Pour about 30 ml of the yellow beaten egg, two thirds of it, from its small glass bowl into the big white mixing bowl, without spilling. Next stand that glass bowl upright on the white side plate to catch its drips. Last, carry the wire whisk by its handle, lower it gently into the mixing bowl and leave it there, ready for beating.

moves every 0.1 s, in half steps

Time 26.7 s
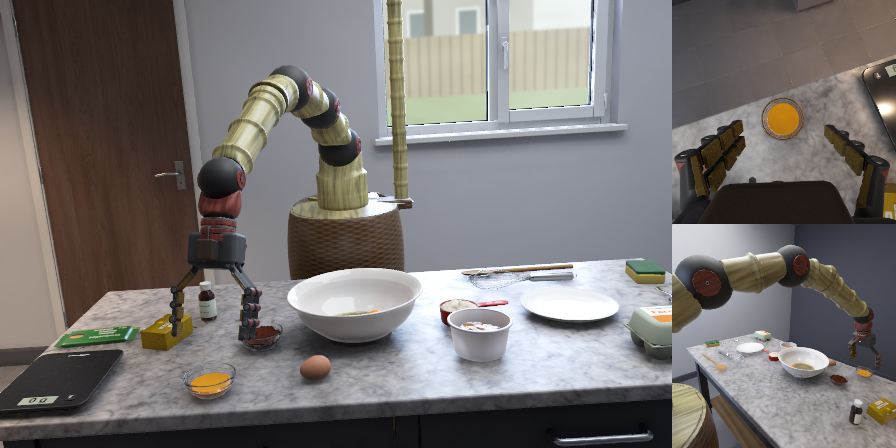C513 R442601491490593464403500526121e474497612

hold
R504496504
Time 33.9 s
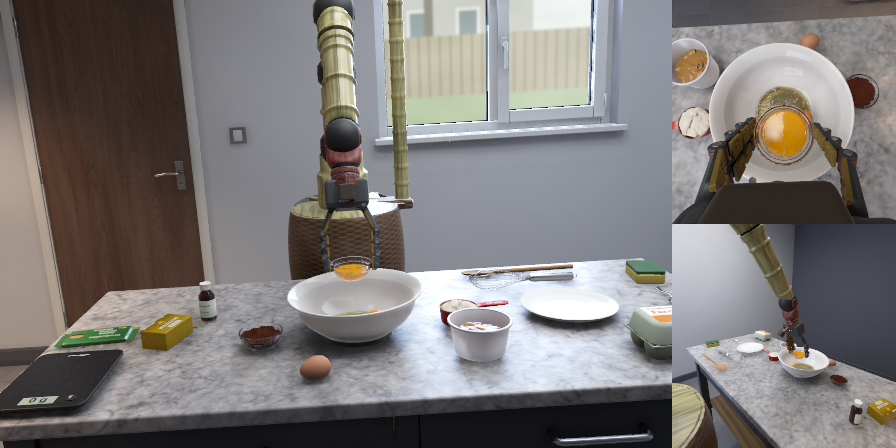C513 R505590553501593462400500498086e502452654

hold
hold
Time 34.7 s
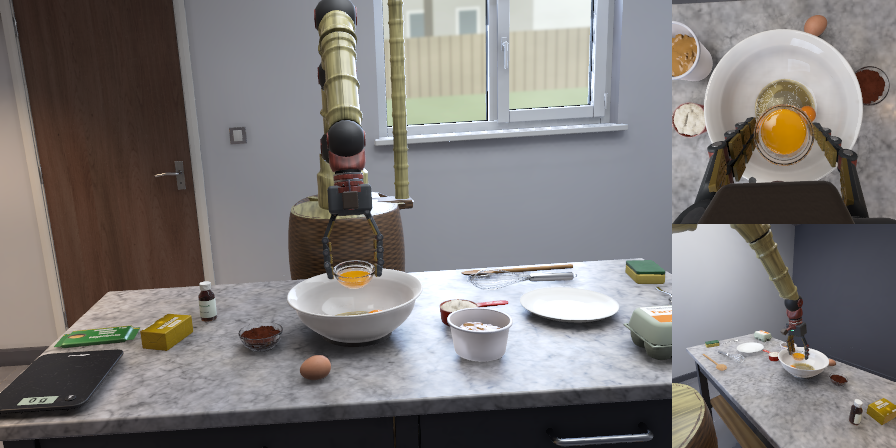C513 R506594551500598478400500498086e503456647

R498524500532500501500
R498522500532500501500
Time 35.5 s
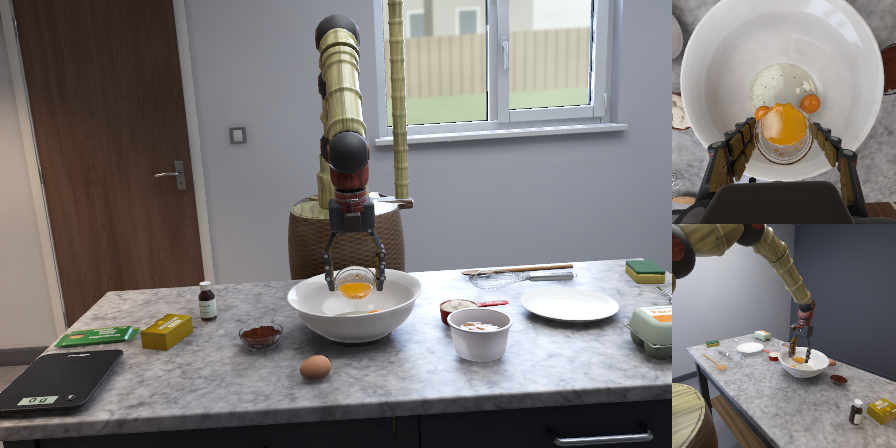C513 R506599550500599512400500498086e503469629

R498492498516500500500
R498492498516500500500
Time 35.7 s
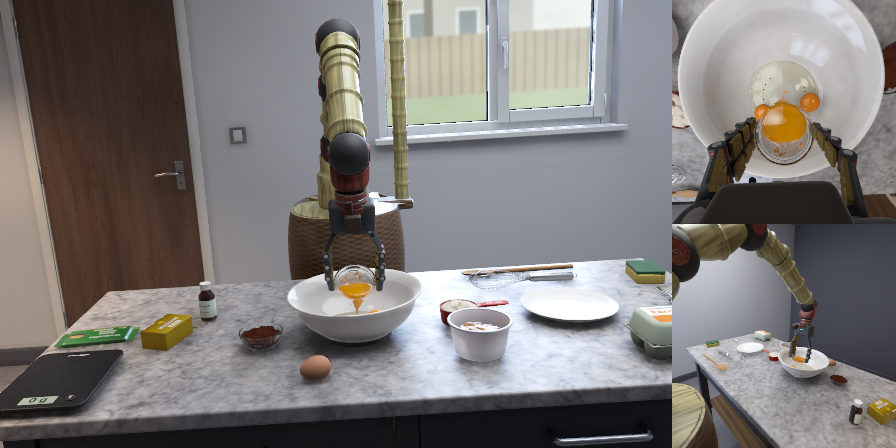C513 R506599550499598518400499498086e503472626

R498492498518500498500
R498492498518500500500
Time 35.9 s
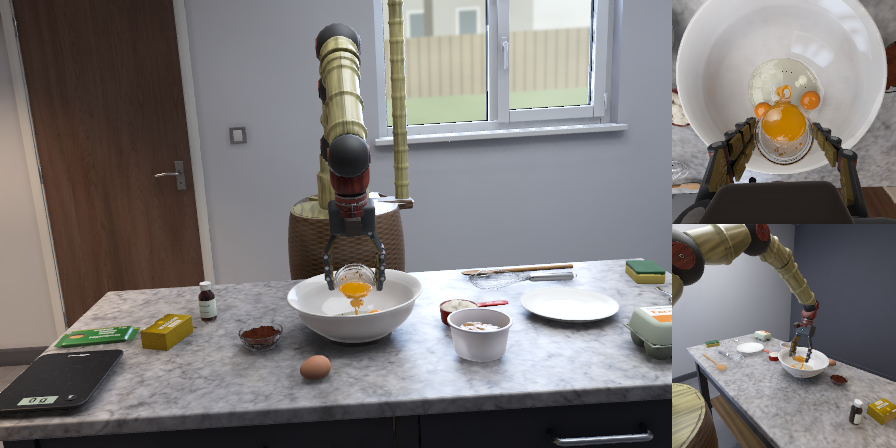C513 R506599549499597524400500498086e503475623

R498490498516500500500
R500492498516500500500
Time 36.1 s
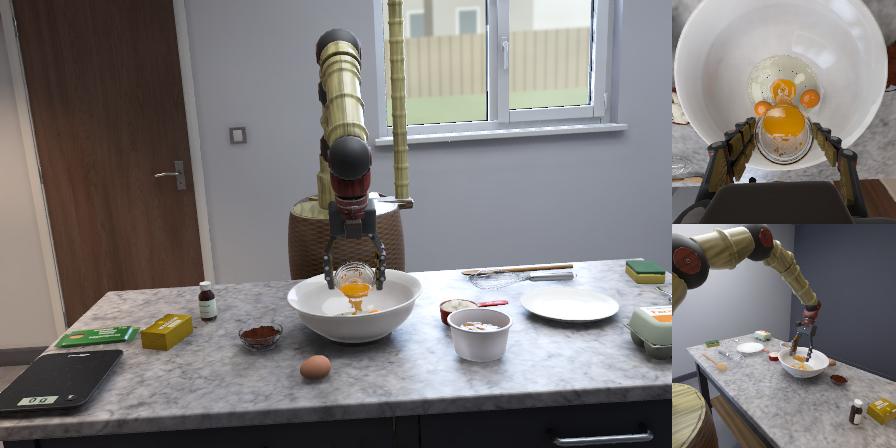C513 R506598549499595530400499498086e503478621

R498492500516500498500
R498494500510500499500
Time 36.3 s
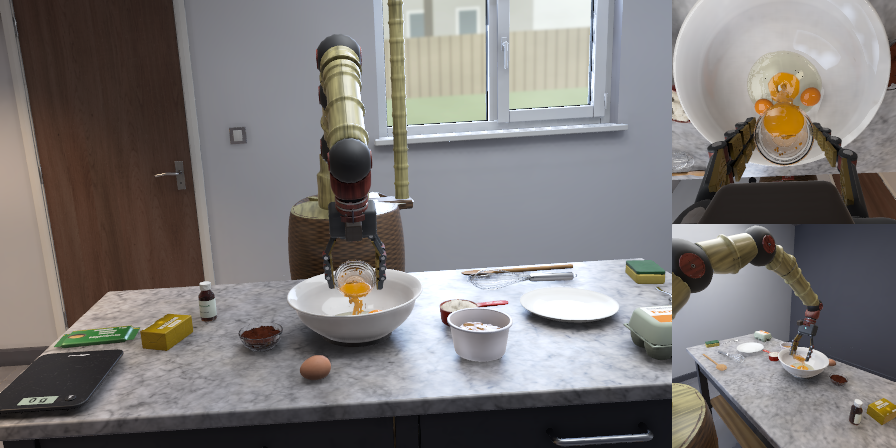C513 R506598548499594535400500498086e503482618

hold
hold
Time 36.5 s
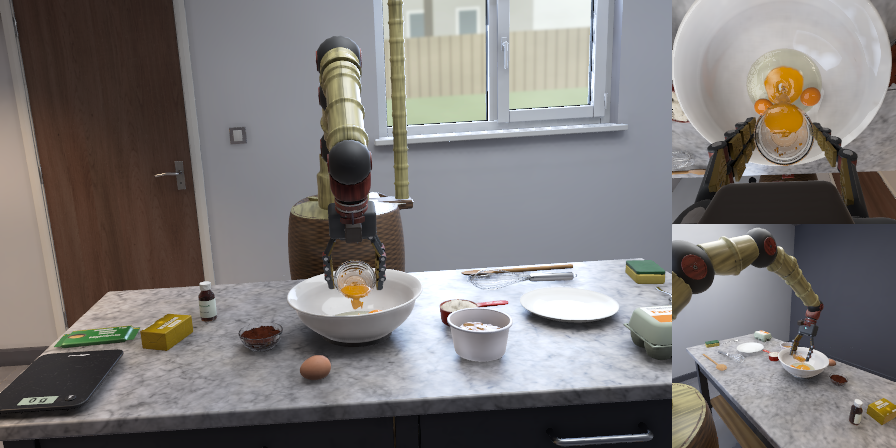C513 R506598548499593536400500498086e503483617

hold
hold
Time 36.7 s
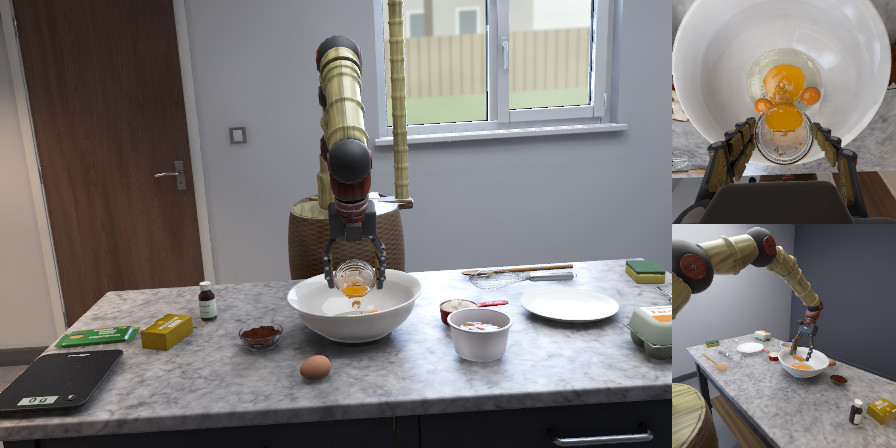C513 R506597548499593536400500498086e503482617

hold
hold
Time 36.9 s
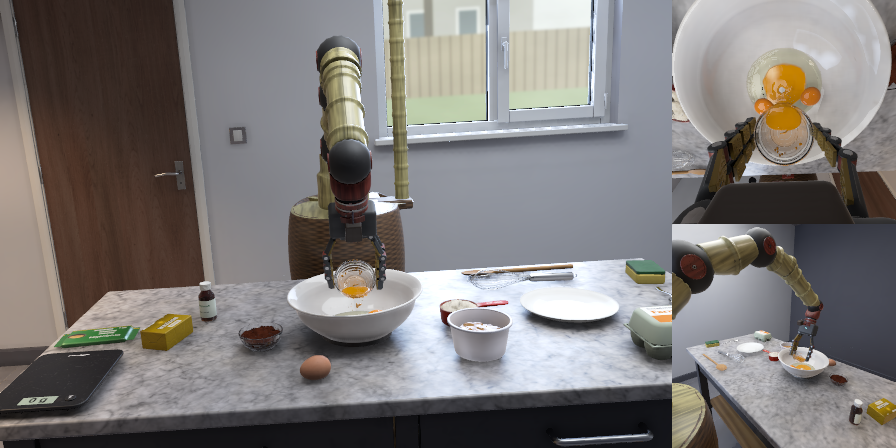C513 R506598548499593536400500498086e503482617

hold
hold
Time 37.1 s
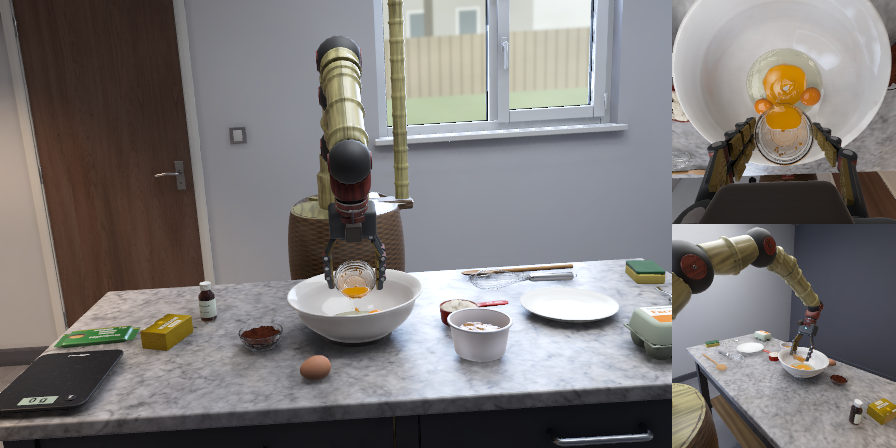C513 R506598548499593536400500498086e503482617

hold
R499498506492500501500
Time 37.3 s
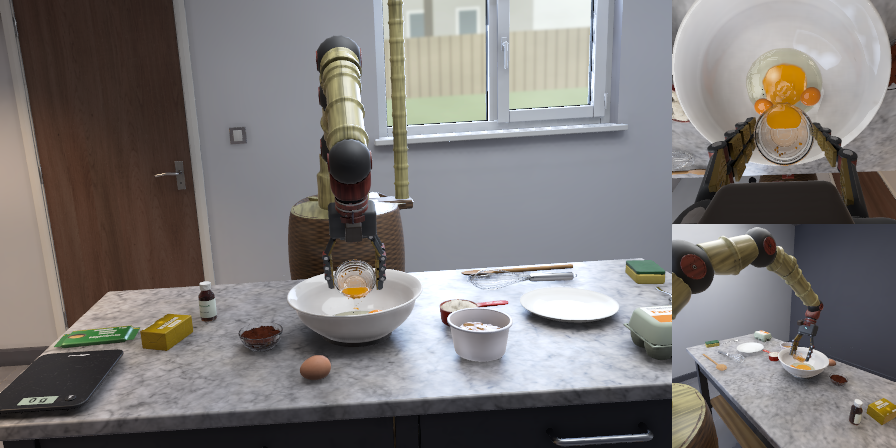C513 R506598548499594535400500498086e503482617

R499502508482500500500
R497502510472500501500
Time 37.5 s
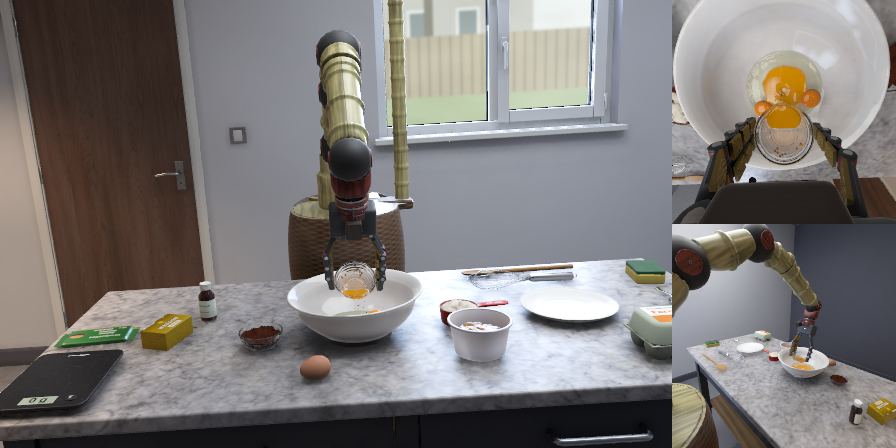C513 R506599549499596528400500498086e503479620

R497502510466500499500
R497502510462500500500
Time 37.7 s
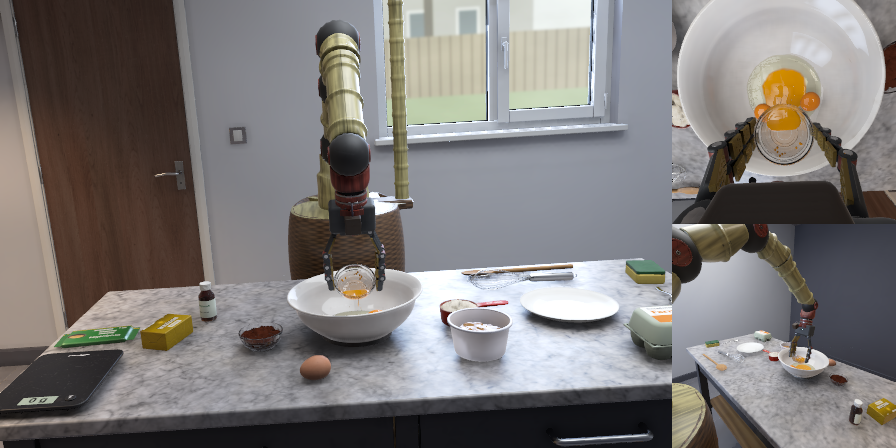C513 R506599550499599516400499498086e503473625

R497504508462500500500
R499504506462500500500
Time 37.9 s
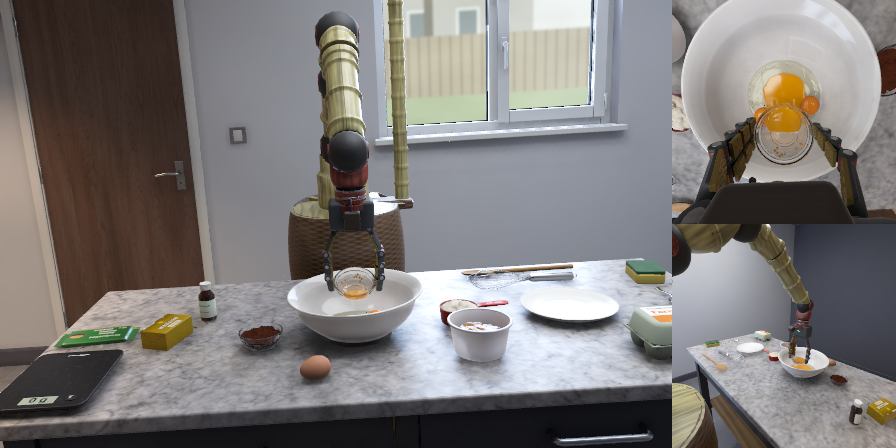C513 R506600550499600502400499498086e503467631

R499502506464500500500
R499500506464500500500
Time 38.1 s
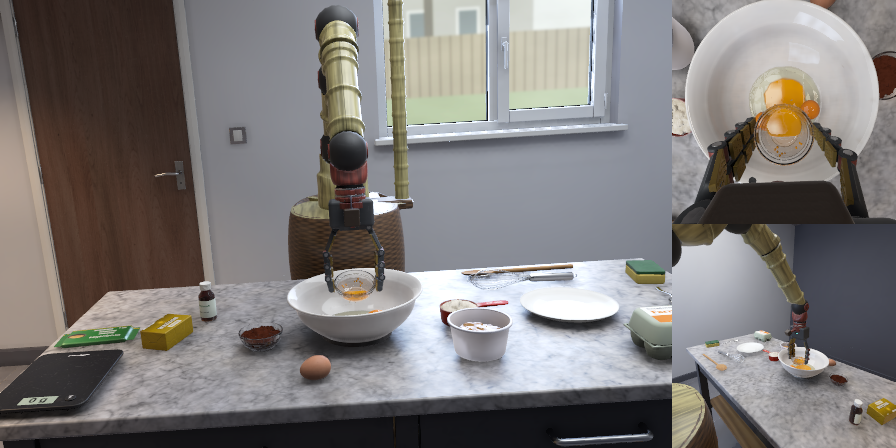C513 R506601551500599489400499498086e503463637

R497500506466500499500
R496498504468500499500
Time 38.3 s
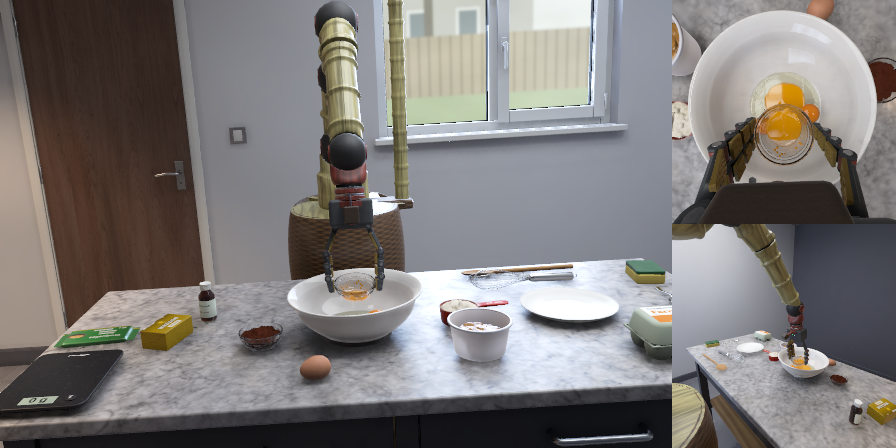C513 R506601551500597477400499498086e503460641

R496496504472500499500
R498496502478500500500
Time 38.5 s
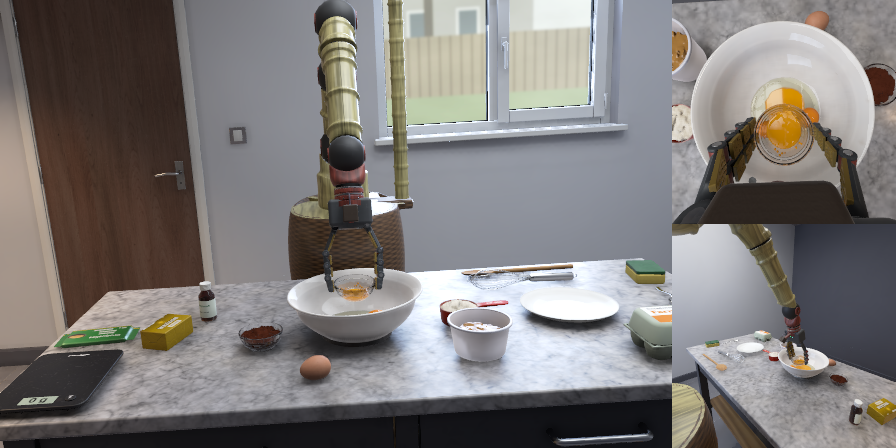C513 R506601551500595468400500498086e503459645

R498498502484500500500
hold
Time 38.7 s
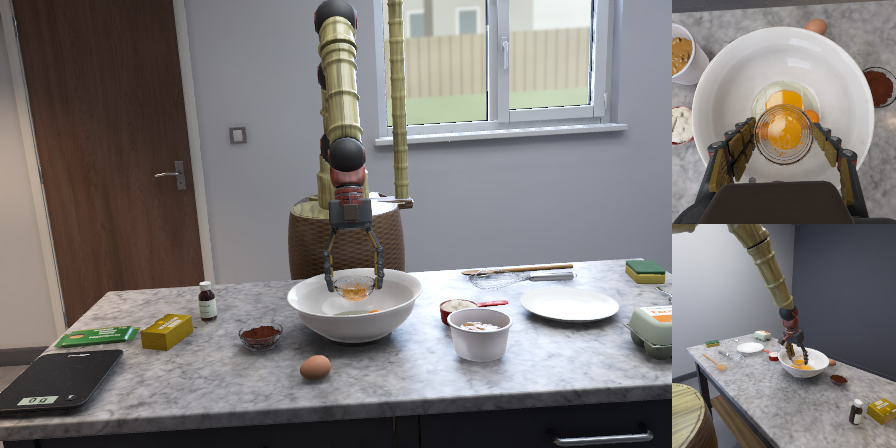C513 R506601551501593463400500498086e503458646

hold
hold
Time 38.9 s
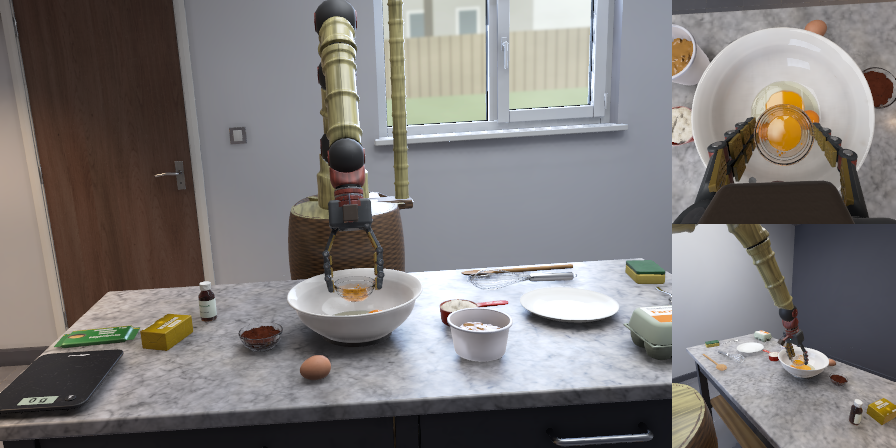C513 R506601551501593463400500498086e503458647

hold
hold
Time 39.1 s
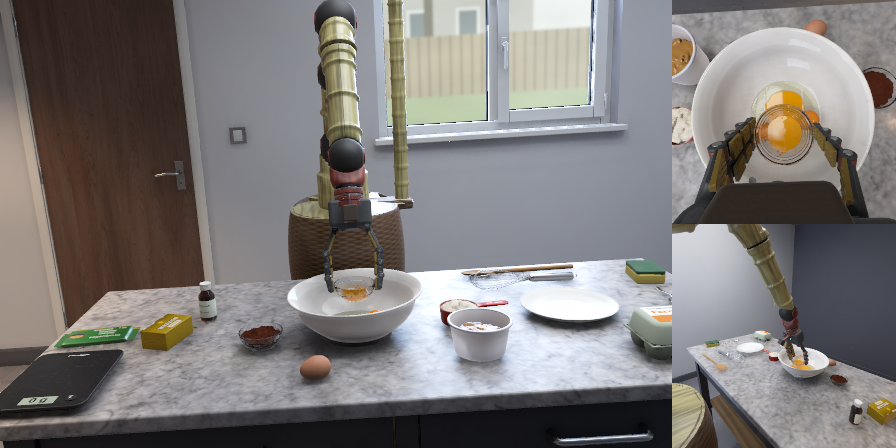C513 R506601551501593463400500498086e503458647

hold
Re503496488
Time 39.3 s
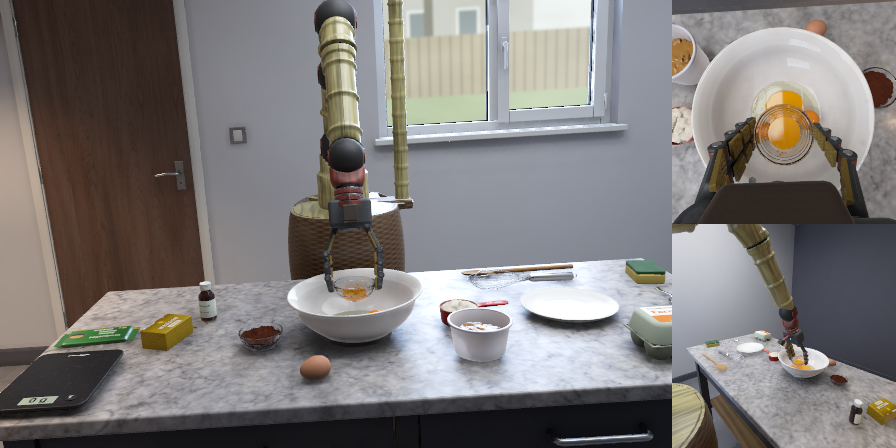C513 R506601551501593463400500498086e503458647

hold
hold
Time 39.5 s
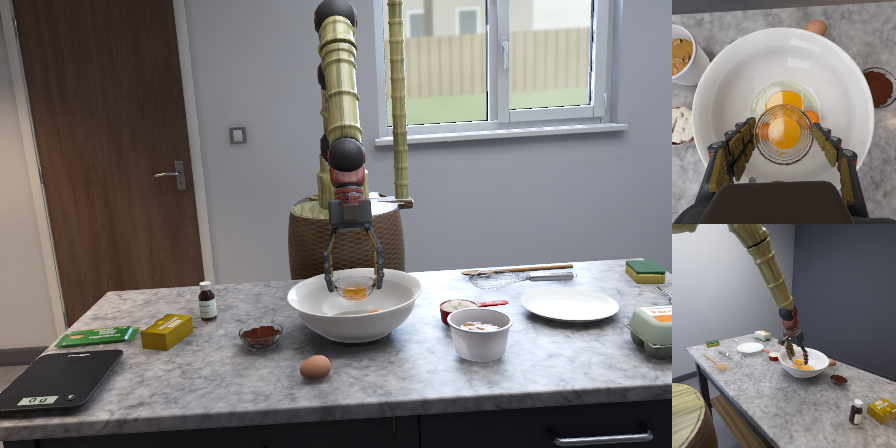C513 R506601551501593463400500498086e503457646

hold
hold
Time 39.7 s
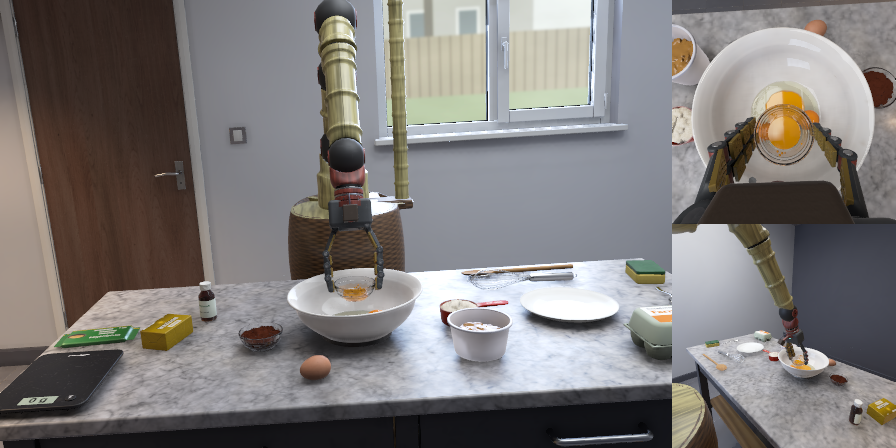C513 R506601551501593463400500498086e503457646

hold
R498482504
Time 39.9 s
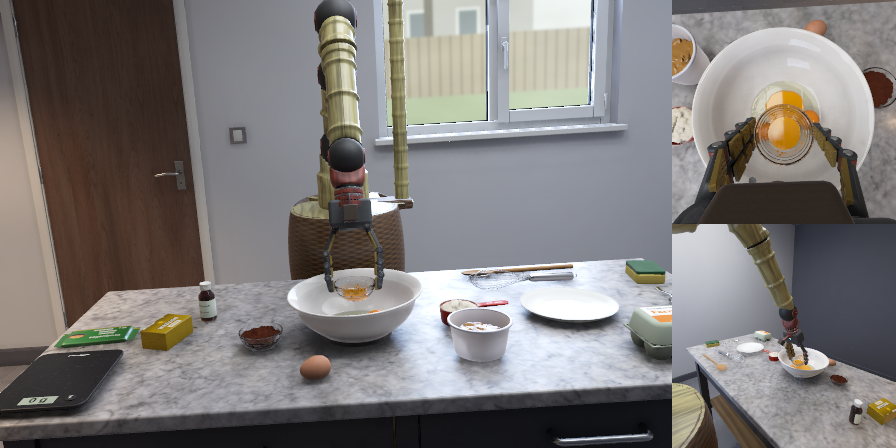C513 R506601551501593463400500498086e503457646

R500464504
R510436503498498500500
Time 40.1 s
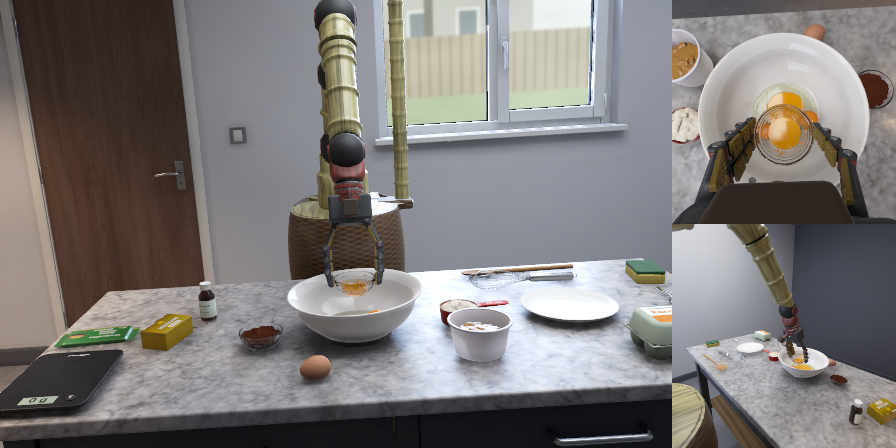C513 R506597551501593463400500498086e503456648

R524422504500494500500
R557430502500488500500
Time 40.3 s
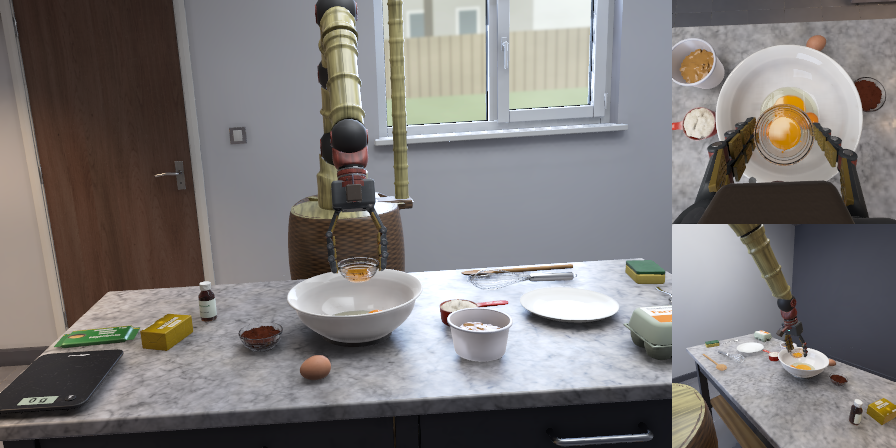C513 R509589552501593462400500495086e504452653

R587454503500484500500
R607480503500480500500
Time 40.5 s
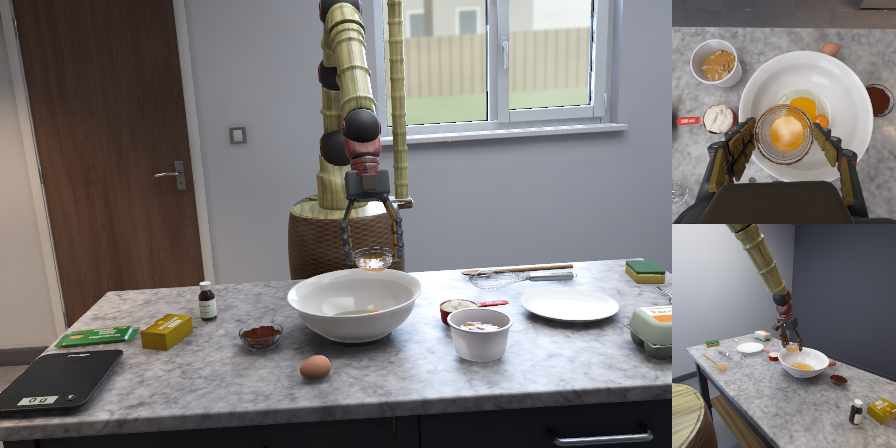C513 R519585552503593463401499489086e507451655

R611492503500480500500
R611496503500478498500
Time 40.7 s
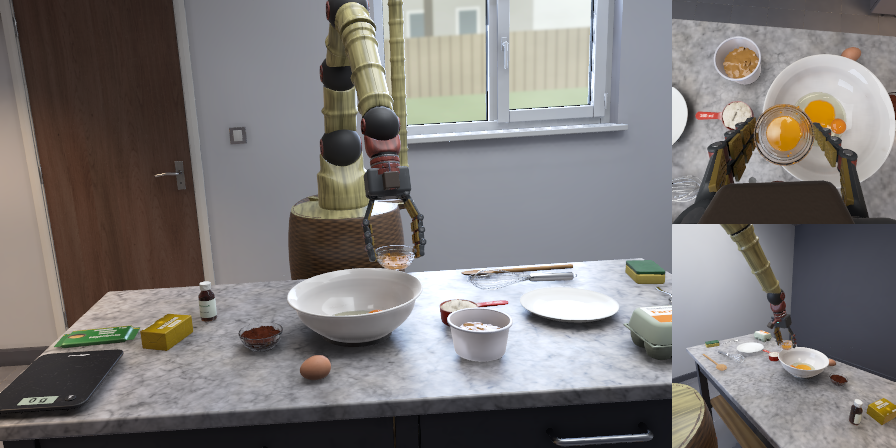C513 R531585552505593463402499482086e511451655

R611496505500478498500
R611496505500478498500
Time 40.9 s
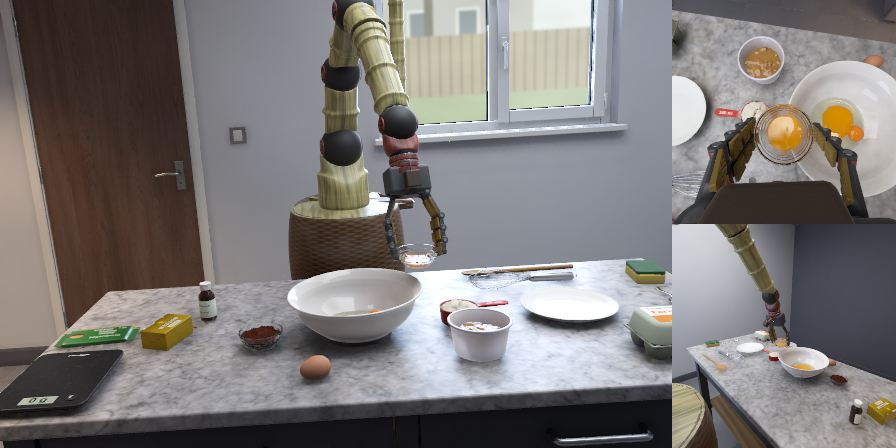C513 R543585553508593464403499475086e515451655

R611496505500478498500
R611496505500478498500
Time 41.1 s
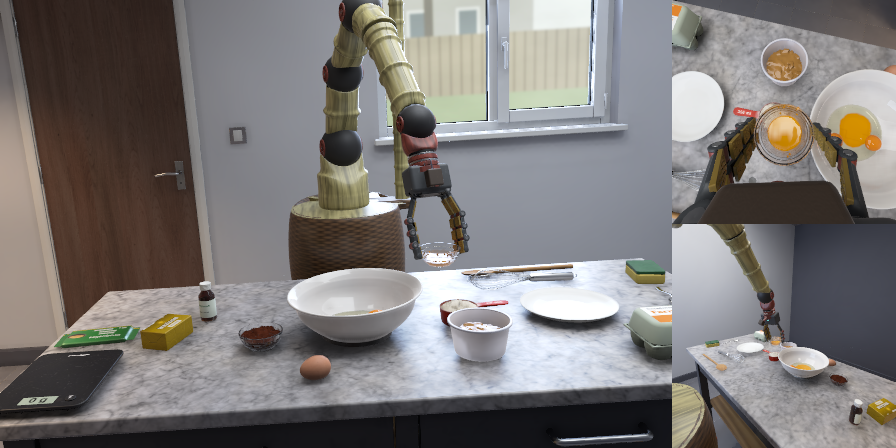C513 R554585553511593465406499467086e519453654

R611496505500478498500
R611498505500478498500
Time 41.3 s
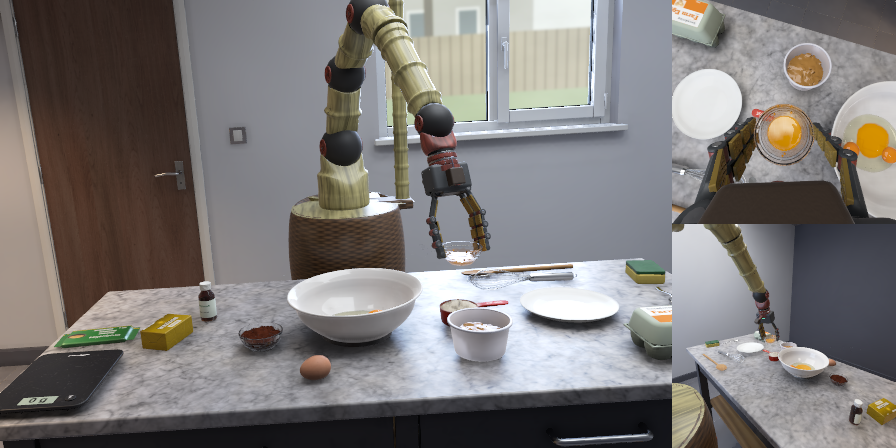C513 R566585554513593466408499460086e523454653

R611496505500478498500
R609498507500480498500
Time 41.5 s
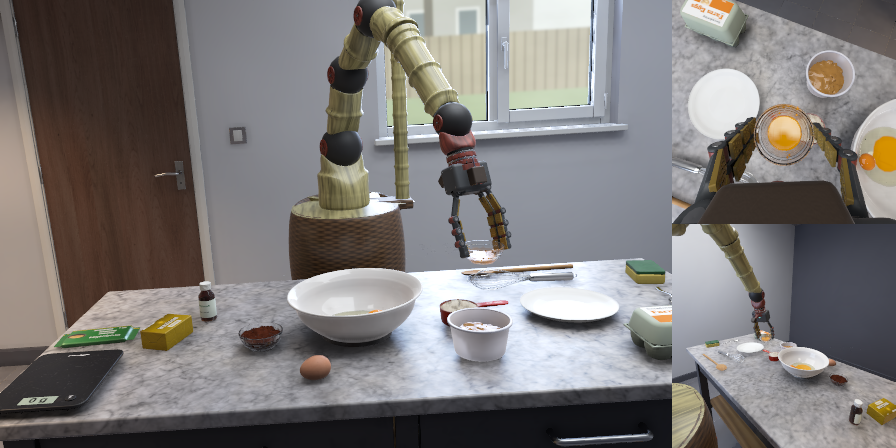C513 R577585554516593467411499454086e528456652

R611498505500480496500
R609508505500480498500
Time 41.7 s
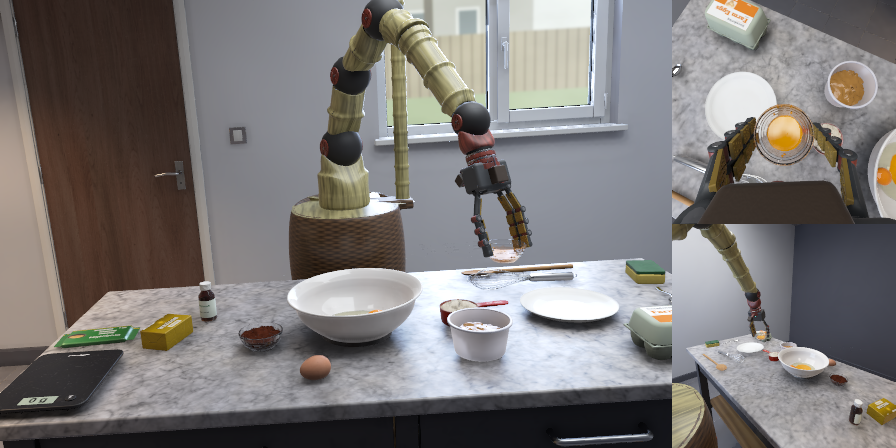C513 R589586555519593468415499448086e533458651

R607520503500482498500
R601538504498486498500
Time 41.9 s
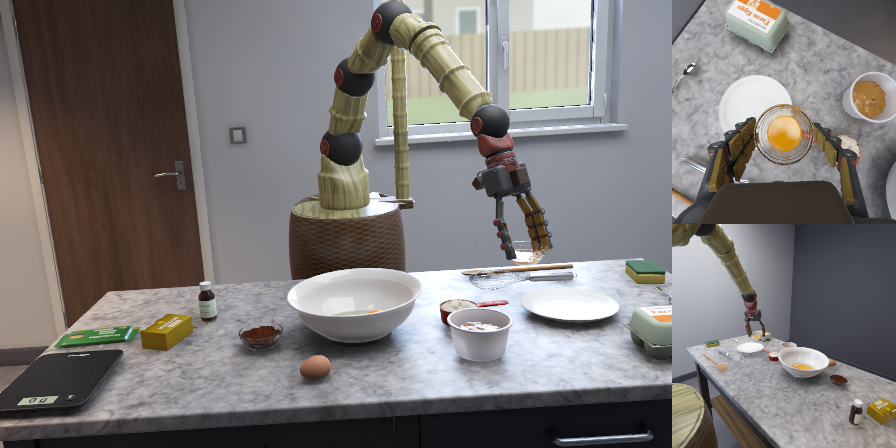C513 R600589555520593469418499443086e538461649

R591552503498490498500
R575562505500494498500
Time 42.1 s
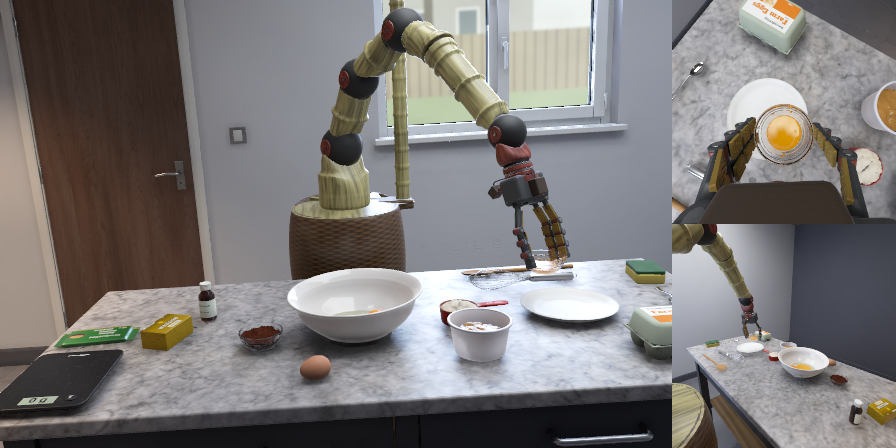C513 R610595555521593470420498440086e544466647

R561562504
R543550504
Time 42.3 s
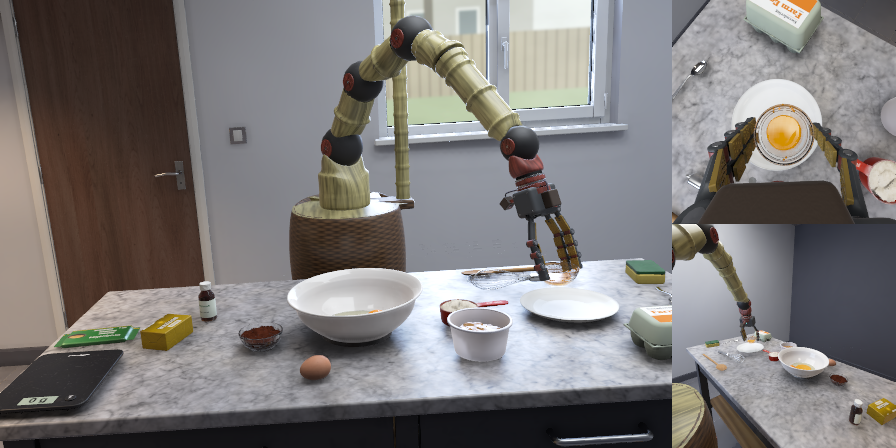C513 R616602556521593470420499440086e549471644

R524534502
R510514501498498498500
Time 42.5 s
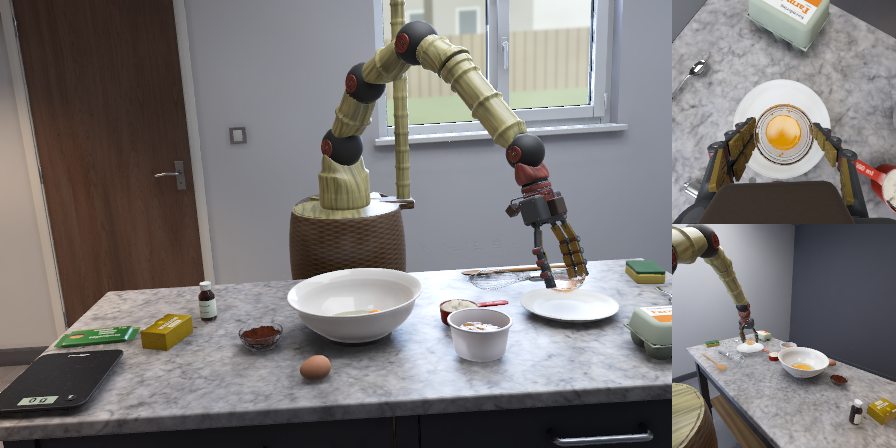C513 R618605556522593470420499440086e552474643

hold
hold
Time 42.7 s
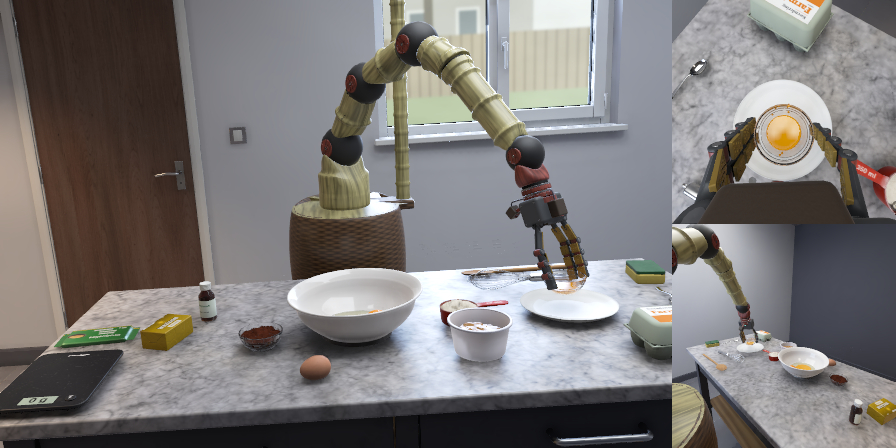C513 R618605556522593470421499439086e552475642

hold
hold
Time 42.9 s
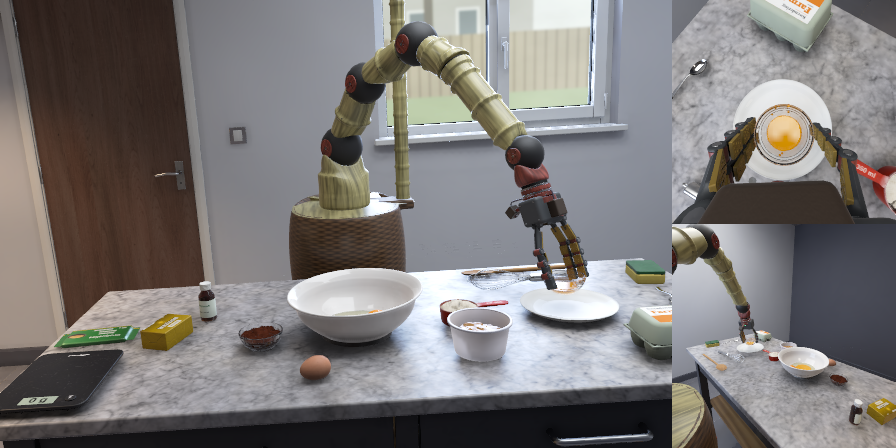C513 R618605556522593470421499439086e552475642

hold
hold
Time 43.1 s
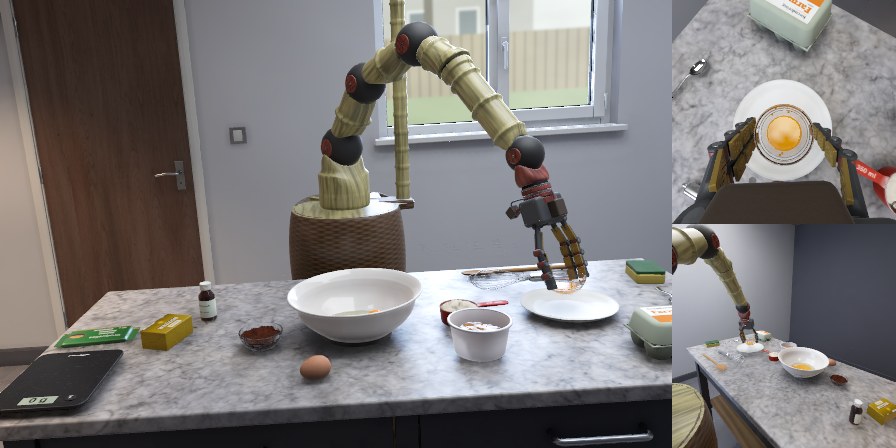C513 R618605555522593470421499439086e552475642

hold
hold
